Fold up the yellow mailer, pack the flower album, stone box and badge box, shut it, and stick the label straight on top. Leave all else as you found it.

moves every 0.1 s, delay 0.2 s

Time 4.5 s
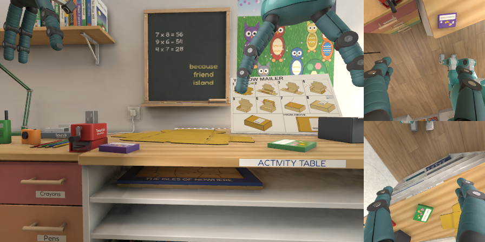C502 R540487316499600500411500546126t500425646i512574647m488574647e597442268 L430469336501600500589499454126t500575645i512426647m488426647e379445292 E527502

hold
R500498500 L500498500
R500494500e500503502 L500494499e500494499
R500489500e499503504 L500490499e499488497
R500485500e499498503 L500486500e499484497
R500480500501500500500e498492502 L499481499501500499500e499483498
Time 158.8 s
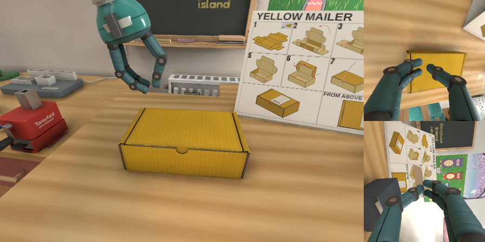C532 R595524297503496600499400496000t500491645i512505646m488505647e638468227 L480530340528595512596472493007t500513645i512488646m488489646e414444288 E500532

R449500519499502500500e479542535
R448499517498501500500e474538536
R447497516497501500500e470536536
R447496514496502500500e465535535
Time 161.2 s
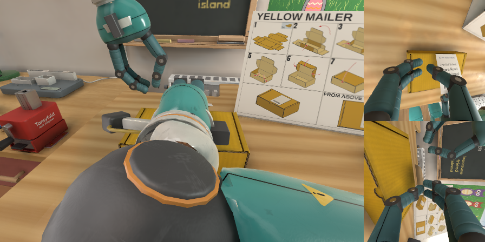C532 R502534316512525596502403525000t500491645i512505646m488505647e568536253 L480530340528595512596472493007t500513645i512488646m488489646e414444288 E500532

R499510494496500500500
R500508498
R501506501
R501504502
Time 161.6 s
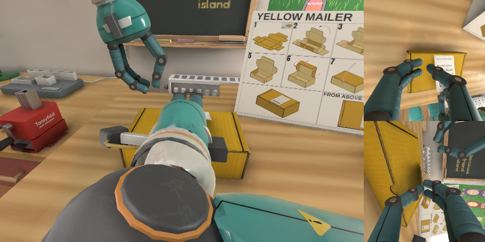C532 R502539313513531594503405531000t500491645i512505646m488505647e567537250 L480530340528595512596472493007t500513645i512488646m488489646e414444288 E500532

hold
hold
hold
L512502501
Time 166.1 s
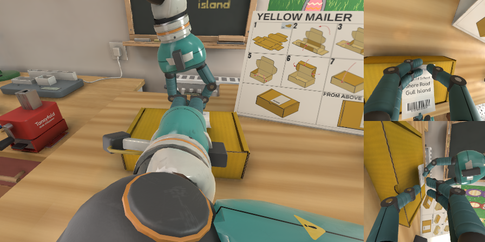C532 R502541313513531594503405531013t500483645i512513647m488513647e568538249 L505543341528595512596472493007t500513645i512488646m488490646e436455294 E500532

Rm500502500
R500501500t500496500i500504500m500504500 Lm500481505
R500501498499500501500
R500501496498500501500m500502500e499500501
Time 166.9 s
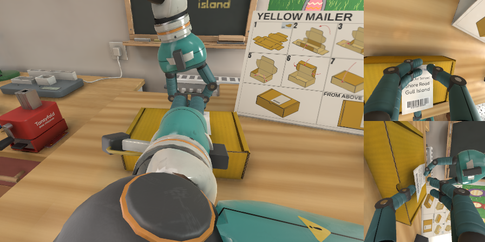C532 R502541312513534593504406533028t500474646i512519647m488519647e568538249 L505543341529595512596472493007t500513645i512488646m488489646e436454294 E500532

R498497484t500504500e494511480
R498496483e493511478
R499497489e495507486
Re498502495
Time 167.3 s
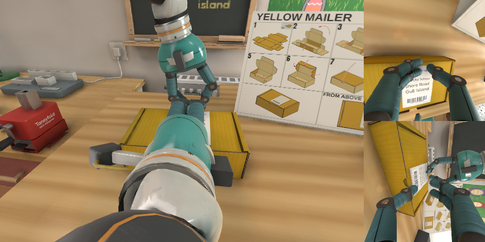C532 R501541305512535593504406535023t500479646i512519647m488519647e566541244 L505543341529595512596472493008t500513645i512488646m488488646e436455294 E500532

hold
hold
hold
hold
R513498499502499500500t500492500i500509500m500509500e512505486 L498506499
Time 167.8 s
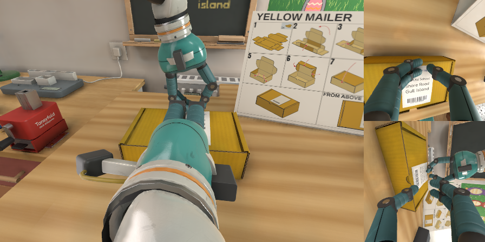C532 R501540302512535593504406535022t500479645i512519647m488519647e565542240 L505543341529595512596472493008t500513645i512488646m488488647e436455294 E500532

R528496496504499500500e527505478 L498504499
R541496495505498499500t500493500e544499482 L498504497m500481505
R548494497506498499500e555490487 L498505494
R552495501506499499500e558484489 L497506488
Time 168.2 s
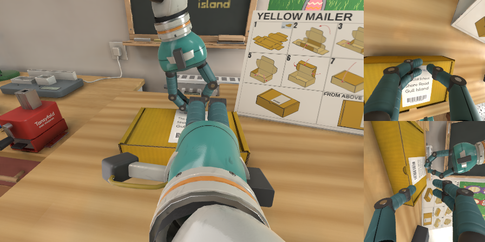C532 R509538301511532594503405532036t500473646i512526647m488526647e570544235 L505542341529595512596472493008t500513645i512488646m488487648e436454294 E500532

R552495506505500499500e557479490 L496507481m500484504
R552496508505500500500e555475489 L496507475m500486503
R550496509505500500500e551471488 L496508470m500487503
R542498508504500499500e542473489 L496508467m500489503
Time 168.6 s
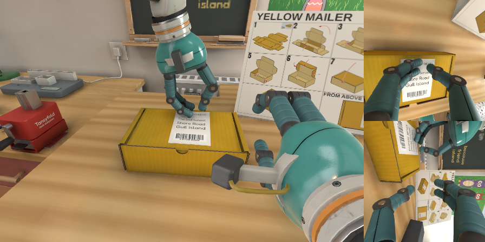C532 R531536302510524597502403524039t500471646i512528647m488528647e595537230 L505542336529595513596472493010t500513645i512488646m488484648e435451293 E500532

R533497506503500499500e531477492 L496508466m500489503
R518499503 L500507469m500490503
L506507473m500491503
L514506486m500492503e516498500
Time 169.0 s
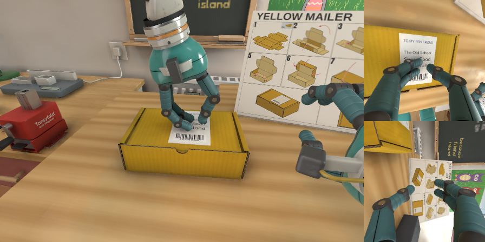C532 R548534305510518598501402518039t500471646i512528647m488528647e613526226 L504543324529595513596472493010t500513645i512488646m488484648e433444292 E500532

L518506502m500493502e517507502
L516506517m500495502
L508506527m500497502
L504504531m500496502
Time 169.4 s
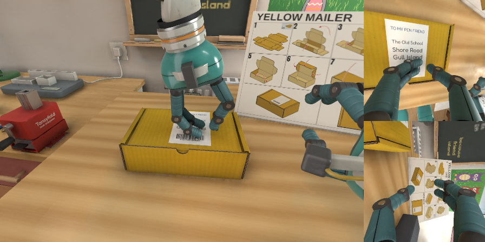C532 R549534305510518598501402518039t500471646i512528647m488528647e614525226 L510543321528595512596473493010t500513645i512488646m488483648e439442292 E500532

L502504531m500495502
L501504531
L498503530m500494503
L488503522m500494503
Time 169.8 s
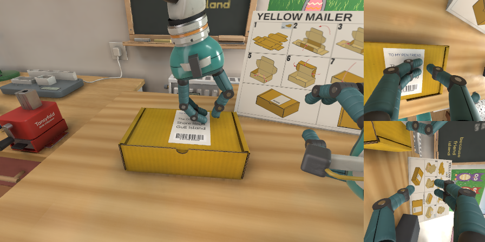C532 R549534305510518598501402518039t500471646i512528647m488528647e614525225 L511543333528595512596472493008t500513646i512488646m488487647e440450293 E500532

L477503514
L470503507
L470504500
L478504489m500491503
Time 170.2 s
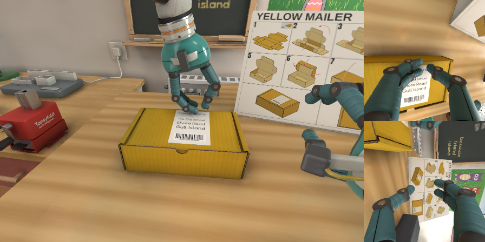C532 R549534305510518598501402518039t500471646i512528647m488528647e614525225 L505543341528595512596472493007t500513646i512488646m488489646e438455294 E500532

L486504478
L492504470e491482496
L495504468m500491503
L496504468m500491503
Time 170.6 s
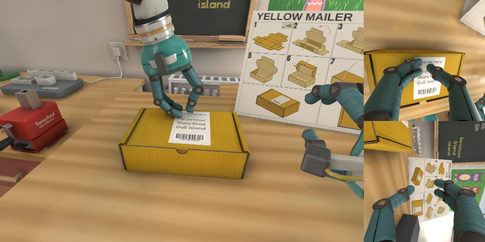C532 R549535305510518598501402518039t500471646i512528647m488528647e614525225 L497543336529595513596472493007t500513646i512488646m488489647e429451293 E500532

L496504469
L497504473
L497504479
L498504487
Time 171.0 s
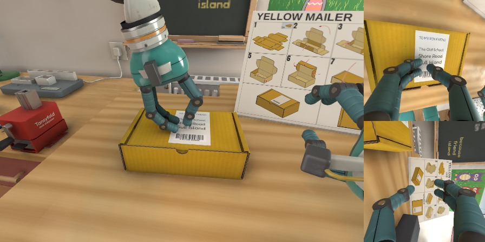C532 R549535305510518598501402518039t500471646i512528647m488528647e614525225 L497543323529595513596472493008t500513646i512488646m488488647e427444291 E500532

hold
hold
hold
L499490498t500508500i500491500m500483501
L497476499t500517500i500483500m500472500
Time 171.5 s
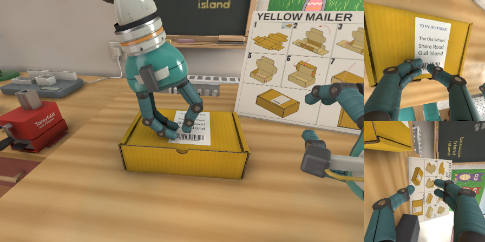C532 R549535305510518598501402518039t500471646i512528647m488528647e614525225 L496544319529595513596472493008t500513646i512488646m488487647e427441290 E500532

L487465504t500520500i500480500m500476498
L473466507m500491499e470482486
L461472510m500501499e463487484
L455480512m500505500e459495483
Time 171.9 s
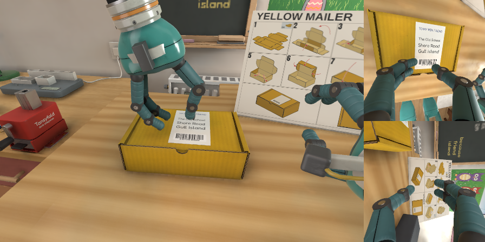C532 R549534305510518598501402518039t500471646i512528647m488528647e614525225 L494535319528595513596472493040t500527646i512475646m488465648e423436288 E500532

L451484514e459500482
L452483514
L459486511
L469490508
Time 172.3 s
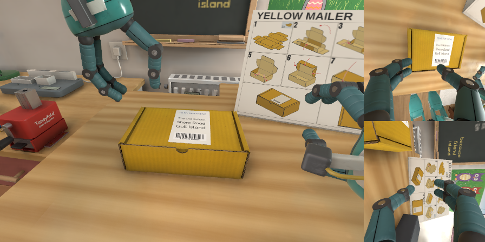C532 R549534305510518598501402518039t500471646i512528647m488528647e614525225 L475524324529595513596472493050t500534646i512467646m488466647e406432280 E500532

L483495505
hold
hold
hold
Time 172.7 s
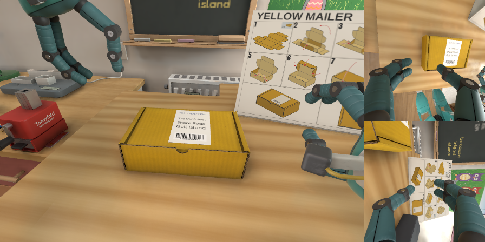C532 R549534305510518598501402518039t500471646i512528647m488528647e614525225 L461520327529595512596472493050t500534646i512467646m488467647e396433275 E500532

L500500500
hold
hold
hold
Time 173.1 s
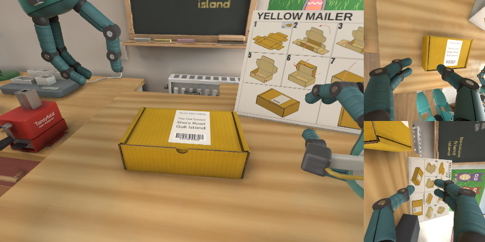C532 R549534305510518598501402518039t500471646i512528647m488528647e614525225 L461520327529595512596472493050t500534646i512467646m488467647e396433275 E500532

hold
hold
hold
hold
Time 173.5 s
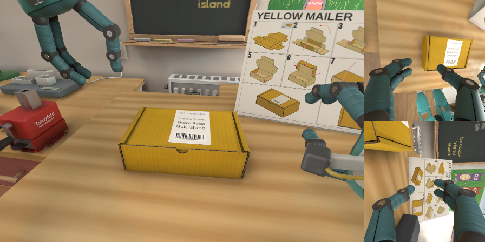C532 R549534305510518598501402518039t500471646i512528647m488528647e614525225 L461520327529595512596472493050t500534646i512467646m488467647e396433275 E500532

hold
hold
hold
hold
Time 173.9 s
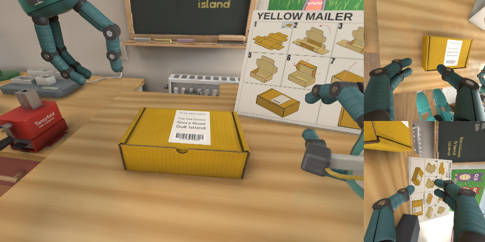C532 R549534305510518598501402518039t500471646i512528647m488528647e614525225 L461520327529595512596472493050t500534646i512467646m488467647e396433275 E500532

done
